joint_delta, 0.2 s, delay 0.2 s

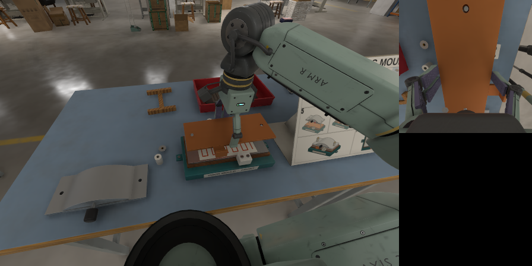R joints 95 109 -59 123 -56 103 -52, 520 -145 963, 0 1 -100, -100 0 0, 104. Torso joints 556. Base. Head -10 48. Camera 234 -14 1284, 66 -12 -74, -17 -98 0

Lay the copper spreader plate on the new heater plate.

R502496496506496497501488 B500500500
